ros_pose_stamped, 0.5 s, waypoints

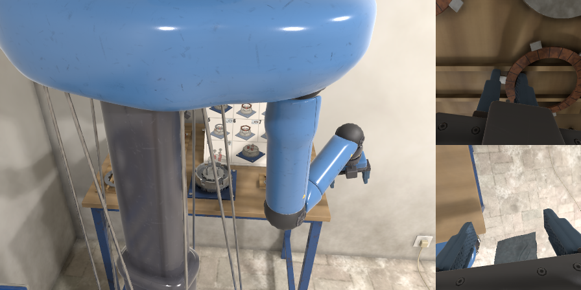R 476 -344 133, 35 -11 -93, 34 -91 23, 94. L 573 391 28, 0 0 -100, 99 15 0, 24. Base. Camera -590 -348 920, 76 33 -56, 41 -91 1
right_pose: {position: {x: 0.4757, y: -0.3435, z: 0.1326}, orientation: {x: 0.964, y: 0.191, z: 0.161, w: 0.089}}
right_gripper: {position: 0.0940}
left_pose: {position: {x: 0.5729, y: 0.3910, z: 0.0281}, orientation: {x: 0.653, y: 0.758, z: 0.001, w: 0.001}}
left_gripper: {position: 0.0238}
base: {forward: 0.0000, left: 0.0000, turn_left: 0.000}

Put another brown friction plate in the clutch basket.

right_pose: {position: {x: 0.4764, y: -0.3441, z: 0.1317}, orientation: {x: 0.964, y: 0.191, z: 0.161, w: 0.089}}
left_pose: {position: {x: 0.5658, y: 0.3824, z: 0.0481}, orientation: {x: 0.639, y: 0.769, z: 0.001, w: 0.011}}
left_gripper: {position: 0.0003}
base: {forward: -0.0003, left: 0.0000, turn_left: 0.000}
